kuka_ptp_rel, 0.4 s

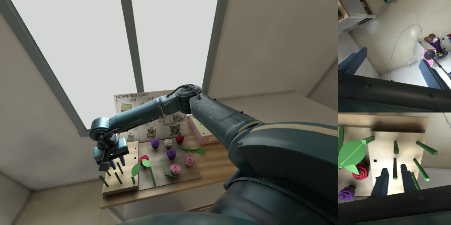R joints 83 19 -100 92 -98 78 -96, 444 -33 113, 0 0 -100, 16 99 0, 26. L joints 122 87 -89 132 115 -112 79, 268 337 359, 0 -1 -100, -48 88 -1, 110. Torso joints 411. Base. Head -36 37. Camera 100 -51 593, 65 -46 -60, -58 -81 0

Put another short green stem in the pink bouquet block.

R: PTP_REL {A1 -0.02, A2 -0.05, A3 -0.05, A4 -0.08, A5 0.02, A6 -0.02, A7 -0.56}
R: GRIP(0.0)
